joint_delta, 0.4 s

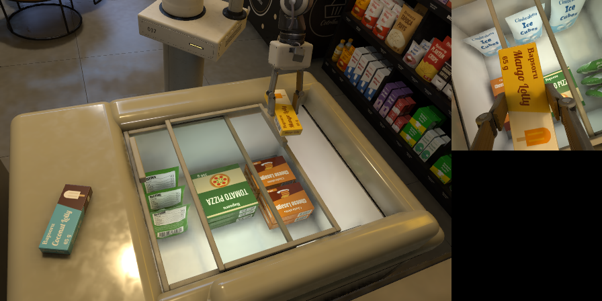R joints -63 32 110 -31 20 53, 321 486 870, 31 22 -93, 60 -80 1, 59. Camera 1054 555 1486, -63 -18 -76, -40 91 12

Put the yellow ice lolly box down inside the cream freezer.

R414603352489557591498
